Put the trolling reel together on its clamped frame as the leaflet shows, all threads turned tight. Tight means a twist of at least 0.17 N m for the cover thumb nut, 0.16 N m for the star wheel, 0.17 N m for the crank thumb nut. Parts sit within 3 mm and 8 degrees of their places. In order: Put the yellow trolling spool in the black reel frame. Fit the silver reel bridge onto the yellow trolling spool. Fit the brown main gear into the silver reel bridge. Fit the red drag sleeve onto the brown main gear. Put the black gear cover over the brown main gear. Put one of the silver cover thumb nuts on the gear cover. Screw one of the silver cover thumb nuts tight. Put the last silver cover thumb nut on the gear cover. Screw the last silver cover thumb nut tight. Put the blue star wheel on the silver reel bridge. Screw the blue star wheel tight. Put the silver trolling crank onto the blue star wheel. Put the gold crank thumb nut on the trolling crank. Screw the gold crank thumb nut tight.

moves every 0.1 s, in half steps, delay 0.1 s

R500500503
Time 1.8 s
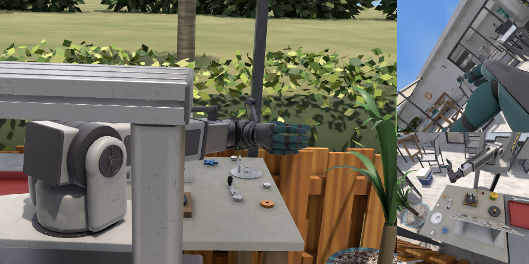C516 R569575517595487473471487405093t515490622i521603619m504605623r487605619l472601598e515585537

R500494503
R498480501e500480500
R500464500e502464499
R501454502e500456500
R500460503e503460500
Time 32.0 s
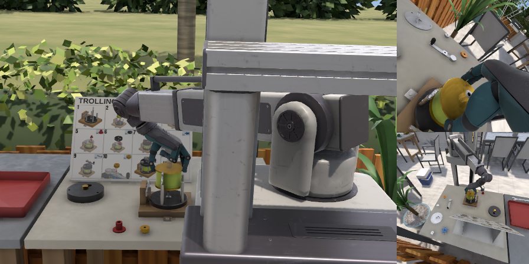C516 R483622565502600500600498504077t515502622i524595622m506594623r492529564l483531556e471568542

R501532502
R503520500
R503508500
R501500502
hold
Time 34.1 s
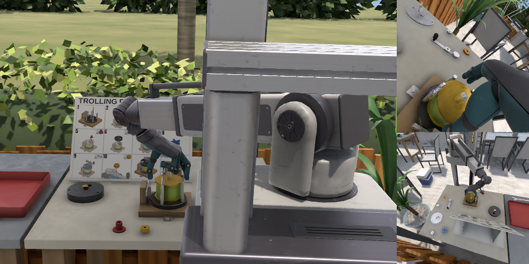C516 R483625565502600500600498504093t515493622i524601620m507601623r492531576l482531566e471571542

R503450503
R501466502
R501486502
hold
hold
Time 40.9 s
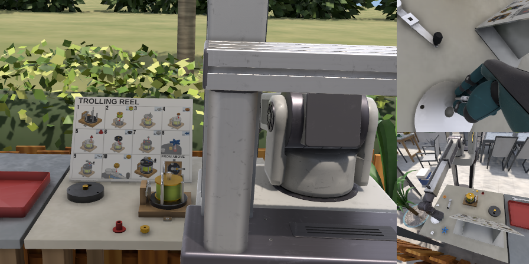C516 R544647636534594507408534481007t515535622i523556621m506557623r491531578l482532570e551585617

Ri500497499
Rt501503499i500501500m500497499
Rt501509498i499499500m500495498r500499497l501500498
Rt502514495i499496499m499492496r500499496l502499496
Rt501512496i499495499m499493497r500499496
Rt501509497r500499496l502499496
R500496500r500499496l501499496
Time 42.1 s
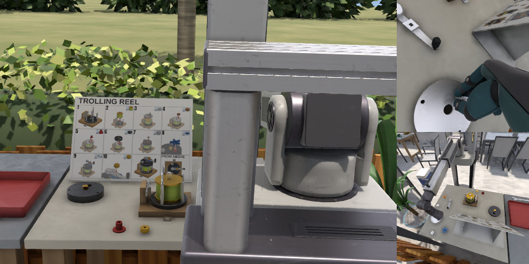C516 R544643636533594507408534481001t515538622i523553621m506556623r492529570l484530561e551582617

R500470500r500499496
R500484500i499495498m499491495r500500496l500501498
Ri499496499
hold
Rt500514494r500501497
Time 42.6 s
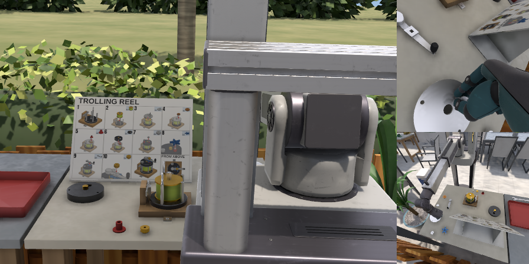C516 R544637636533594507408534481001t515538622i524552620m506556623r492528565l483531557e551577617

R499492496502508499500
R494484490502522499500
R488480484502536499500t502514494
R483478477503546500500
R479476473503552500500
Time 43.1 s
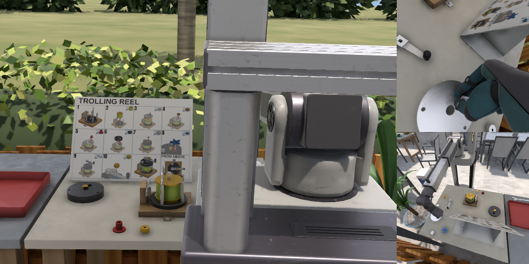C516 R542635634535594503406535495000t515539621i524552620m506555623r492529564l483531556e550575613

R477476470502552499500
R474476467502552499500
R473476465502552499500
R472476464500554497500
R470476462500552497500
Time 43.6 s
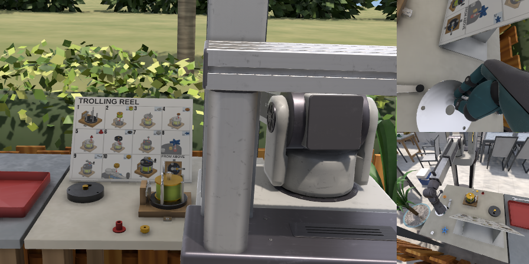C516 R535628624532593485418536545000t515539621i524552620m506555623r492529564l483531556e545569599

R470476459502552499500
R472476458502552499500
R469476458500552497500
R469476458500552497500
R468476456499554498500
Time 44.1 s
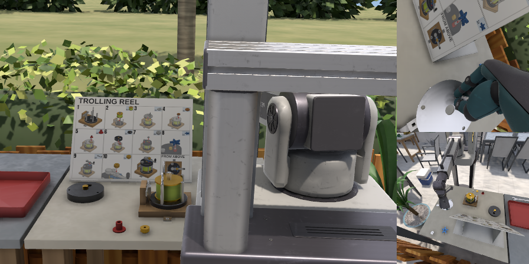C516 R525622612524593472451536579000t515539621i524552620m506555623r492529564l483531556e535564583

R469478458499554498500
R471478457497552497500
R469478455497552497500
R471480457499552498500
R471480457499554498500
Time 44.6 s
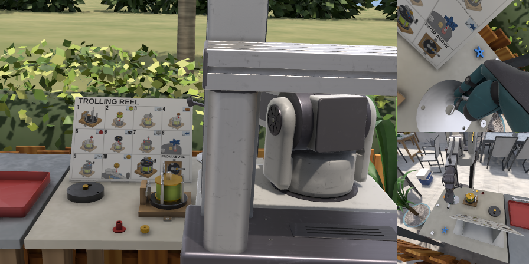C516 R517617601510593463492537592000t515539621i524552620m506555623r492529564l483531556e524559570

R471480457497554500500
R469480455497552500500
R471482457497552500500
R471484457496552498500
R472484458494552500500
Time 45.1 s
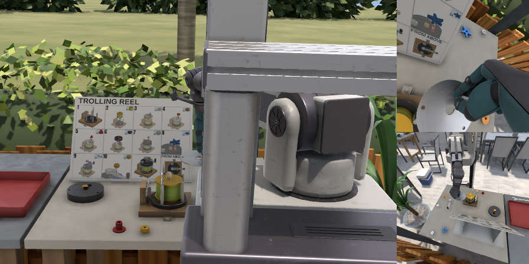C516 R507612587490592463543538582000t515539621i524552620m506555623r492529564l483531556e513555559

R473484460496552501500
R475486458496552501500
R475488458496554501500
R475492461496554501500
R476494463496552501500
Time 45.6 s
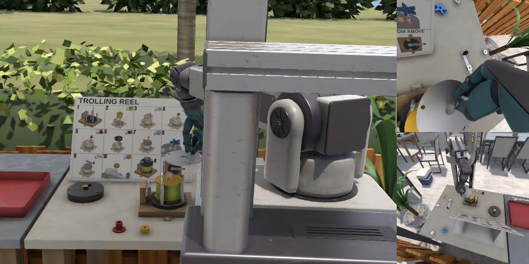C516 R499609576474592469574539554000t515539621i524552620m506555623r492529564l483531556e505552551

R479496466496552501500
R481498469497552503500
R482504473497544503500
R486512478497532503500
R491514487498518501500
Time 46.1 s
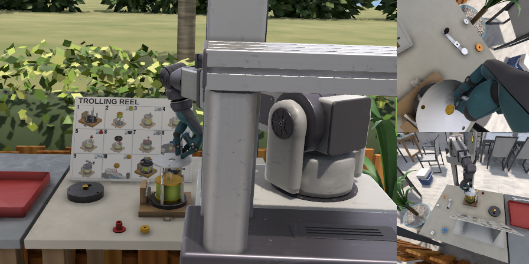C516 R492610567462591484591540511000t515539621i524552620m506555623r492529564l483531556e499552547

hold
hold
R503498503498500501500
hold
R503500503497500503500
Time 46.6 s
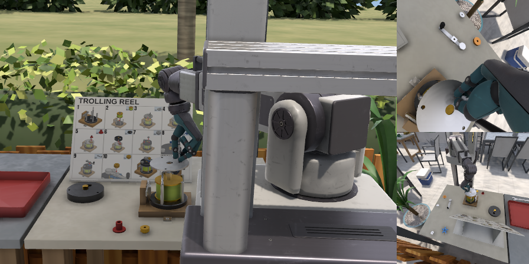C516 R491611566461591486591540506000t515539621i524552620m506555623r492529564l483531556e498553546

R502506506495502507500
R501506507
R501502504
hold
hold
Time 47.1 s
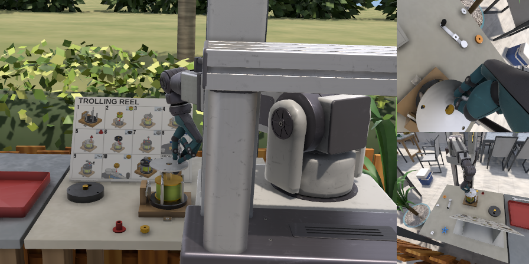C516 R491613566458589484590543504000t515539621i524552620m506555623r492529564l483531556e499554548

hold
R503502503
R504508502
R503510500
R501510502501500502500
hold
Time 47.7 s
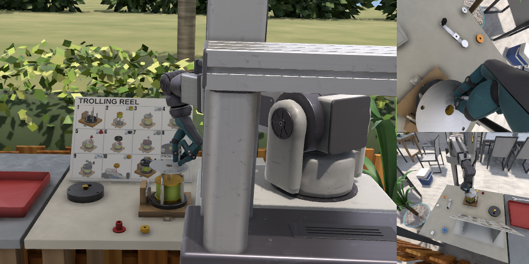C516 R491615566458589485590543504000t515539621i524552620m506555623r492529564l483531556e499556548

Rt501514494i498495498m499491496
hold
hold
R503494500
R503490500
hold
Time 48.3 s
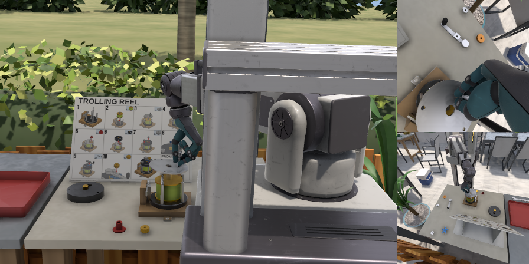C516 R491614566458589485590543504000t515540621i524552620m505554622r492529564l483531556e499556547

hold
hold
R503494500499508498500
R502490499500514497500
R500490497500514497500
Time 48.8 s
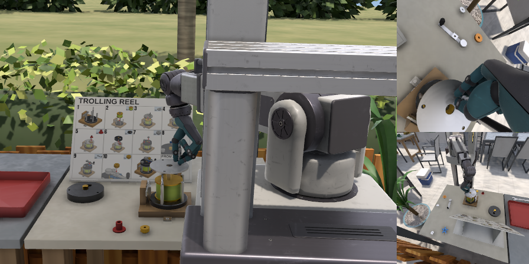C516 R491614566458590487591542500000t515540621i524553620m505554622r492529564l483531556e499555547

R500492497497514497500
R503494500499510498500
hold
hold
R501498502
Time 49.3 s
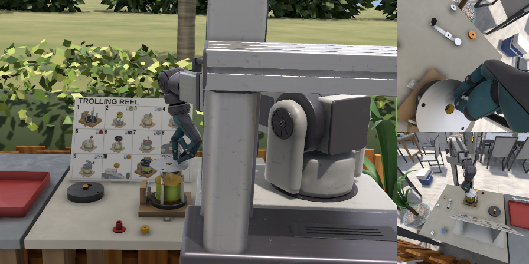C516 R491613566459591490591540493000t515540621i524553620m505553622r492529564l483531556e498554548

hold
R503498500500496503500
R503498500502494506500
hold
hold
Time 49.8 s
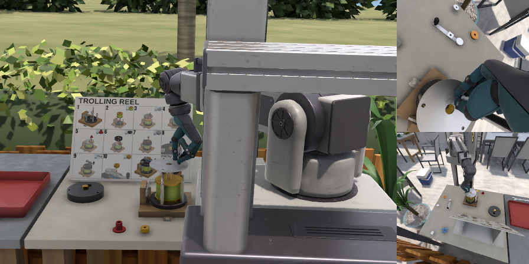C516 R490613566458590489591542495000t515540621i524553620m505553622r492529564l483531556e499554547

hold
R503502500
R504508502498502501500
R503512503
R501512502
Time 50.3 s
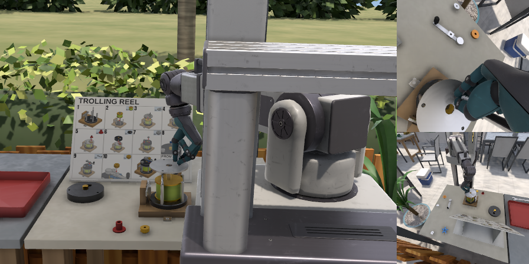C516 R491614566457590490590543495000t515540621i524553620m505553622r492529564l483531556e499555547

hold
hold
hold
hold
R504510502
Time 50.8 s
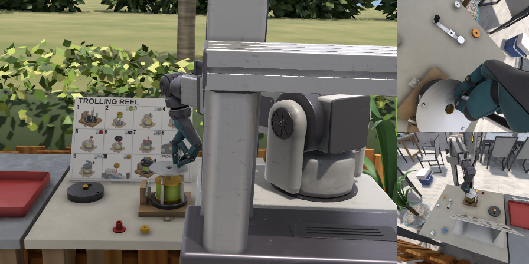C516 R490615566457590490590543495000t515540621i524553620m505553622r492529564l483531556e499557547

R504522502
R501524502
R501524502
R501520502
R504516502
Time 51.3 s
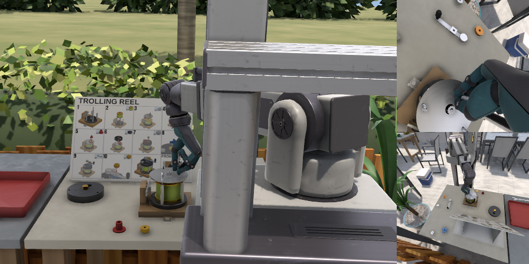C516 R490621566457590489590543495000t515540621i524553620m505553622r492529564l483531556e499561547

R504508502
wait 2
R501502502500500500500t501512496i499496499m500495498r499500500l500500502
Rt501502498i500504501m501503499r499500504l500501504
Rt500492500i500511502m501512500r499501510l500500510
Rt500488501i501515503m501513501r500501507l500501511
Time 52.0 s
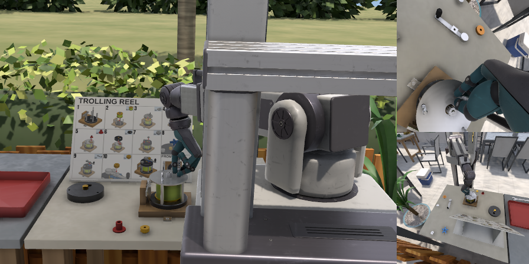C516 R491623566457590490590542495001t515538621i524554621m505554622r492529567l483531559e499563547

Rt499488501i500514502m501514501r500501504
Rt500493501i500515501m501508501r500501503l500501506
Ri500515501r500501503
Rt500499500i500515500m500505501r500501503
Ri501515501
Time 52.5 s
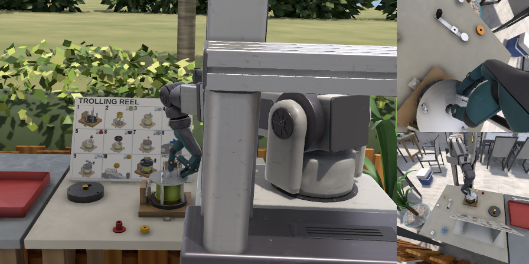C516 R490623566457590490590543495023t515526622i523562622m506567622r492531577l482532569e499563547

Rt500501500i501515501m500505502
R503496500m500505502
R503478500i502514502m500505502
R501454502m500502501
R501432502i501498501m500498500
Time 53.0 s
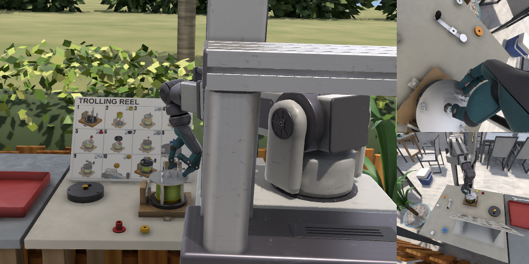C516 R491619566457590490590542495032t515527622i524577623m506572624r492532579l482532570e499561547

R501430502i500492500m500497499
R501442502i499491500m500497499
R501462502
hold
hold
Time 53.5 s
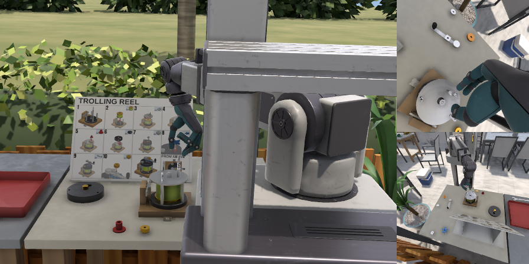C516 R490605566457590490590543495026t515527622i524569623m506568623r492532579l482532570e499548547

hold
hold
R509496516500482497500t500497500i500503500m500503500
R516494534502462493500t500493500i500506500m500506500
R522500547503446492500t500490500i500509500m500509500
R528508555505436490500t500489500i500511500m500511500
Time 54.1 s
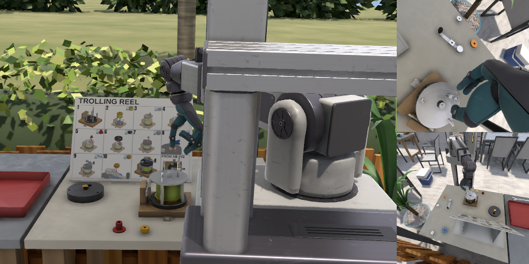C516 R492604568460590486591541504029t515526622i523570623m506570623r492532579l482532570e499548549

R537512558508432491500
R542514559509432492500
R547518555510432494500
R550522549510432494500
R554522541512432495500
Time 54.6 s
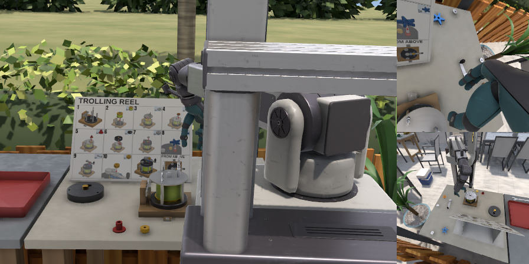C516 R503608583482594471571532563053t515514622i523582623m506582623r492532579l482532570e505551555

R558524534513432497500
R562526523514432498500
R566526515514432501500
R568528505513432502500
R570528498513434502500
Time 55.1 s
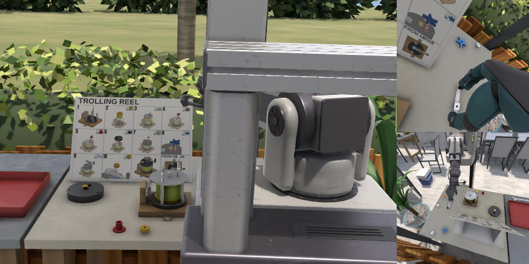C516 R519615591502597477518523596053t515513622i523582623m506582623r492532579l482532570e524558552

R575532489512432505500
R577532482511432507500
R576532475509434508500
R575532467509434508500
R574534463507434508500
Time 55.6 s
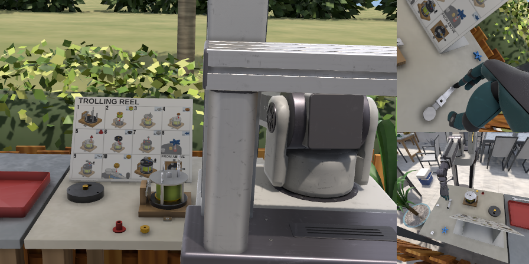C516 R538623588508599491455512589053t515513622i523582623m506582623r492532579l482532570e551566545

R573538459505432509500
R567538458503432510500
R561538461501436510500
R546540468498452507500
R533538477498470504500
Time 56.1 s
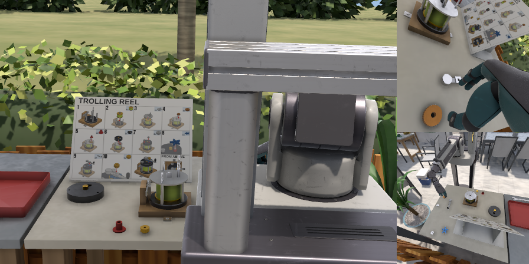C516 R556633577502600501411501546053t515513622i523582623m506582623r492532579l482532570e576576544

R518524487498486501500
hold
hold
hold
R499522496497500500500
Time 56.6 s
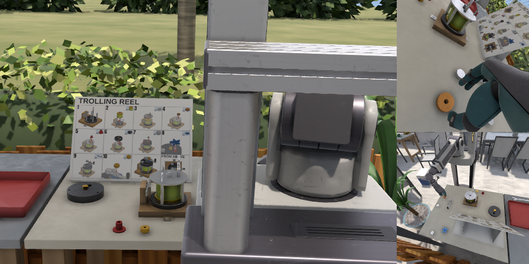C516 R560638574500600501406500533053t515513622i523582623m506582623r492532579l482532570e582581545

R495542491
R496546493499500498500
R499540496
R500530500
R500522500
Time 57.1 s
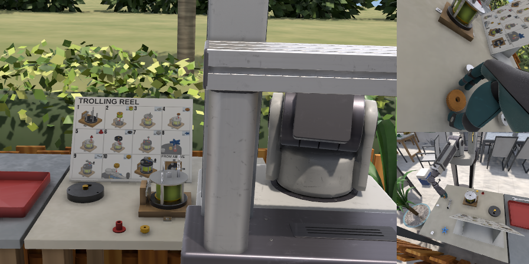C516 R560648572500600499406501533053t515513622i523582623m506582623r492532579l482532570e581588544

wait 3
Rt500499500
R501504502t500503500m500498500
Rt500506500i500497500m500495500
Rt500505500
Rm500495500
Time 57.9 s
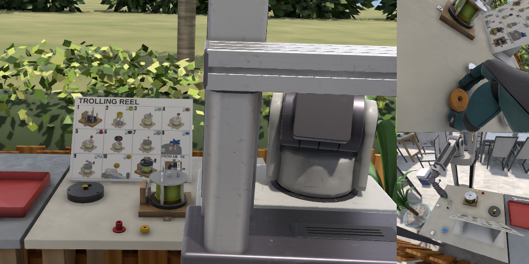C516 R560649572501600500406501533051t515514622i523581623m506580623r492532579l482532570e581590544

R500504503i500497500m500495500
Rm500495500
Ri500497500m500495500
Rt500504500i500494500m500495500
Ri500494500m500495500
Rt500504500i500493500m500495500
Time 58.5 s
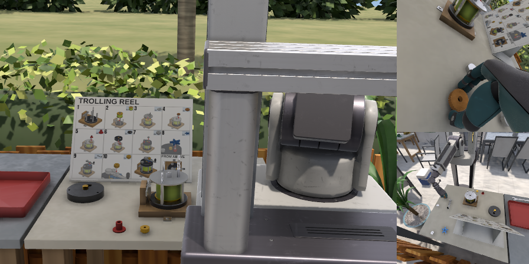C516 R559649572501600500406501533044t515516622i523575623m506575623r492532579l482532570e580590544

Rt500505500i500493500m500495500
Rt500506500i500496500m500495500
Ri500499500m500495500
Rt500507500m500495500
Rt501505499i500495499m500498499
Rt501511497i500492498m500496498r500499497l500500498
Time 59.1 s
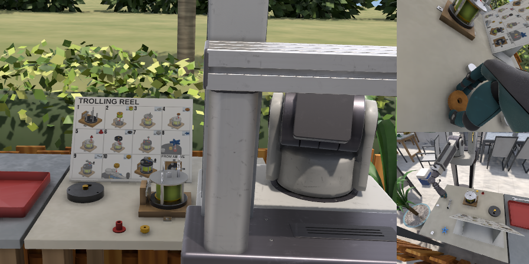C516 R559649572501600499406501533036t515517623i524568623m506568623r492532579l482532570e580589544

Rt501517496i499490498m500493497r500499496l501499496
Rt502519496m500493498r500499496l502499496
Rr500499496l502500496
Rt502518496r500499496l502500496
Rr500499496l501499496
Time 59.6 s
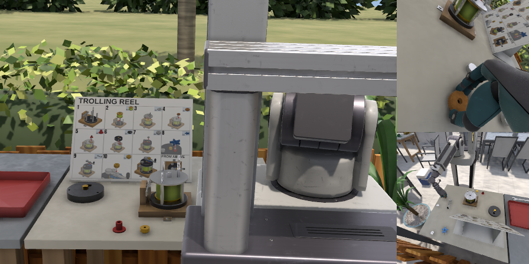C516 R560649572501600499406501533033t515518622i524565623m506567622r492530574l483531566e580589544

R501496502r500499496l501499496
R501486502r500499496l500499496
R500474503t502515497i499493499m500494498r500499496
R501466502t501513498i499494499m500495498r500499496l500500498
R500462500r500499496l500501499
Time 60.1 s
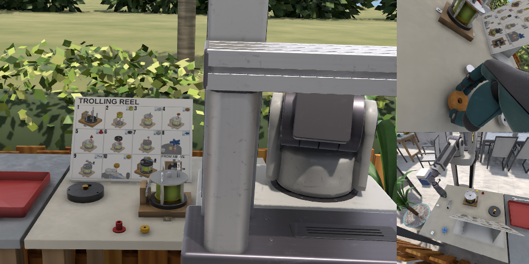C516 R560646572501600499406501533033t515519622i524566623m507567623r492529569l484530559e580587544

R501466502t501515497i499492498m499494498r500500496l500501499
R501480502t502517496i499491498m499493497l500501499
hold
Rr500501498
Ri498491498m500493498
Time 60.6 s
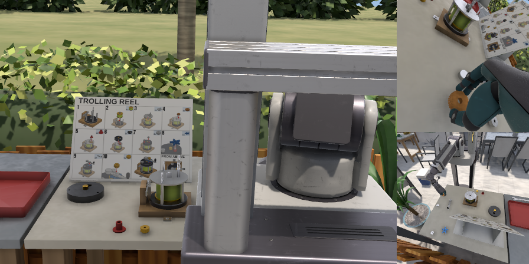C516 R560639572501600499406501533033t515519622i524566623m506567622r492528565l483531557e580581544

R498498501500498500500
R485486505508488501500
R468470509520476499500
R448460513531464500500
R431454517537458500500
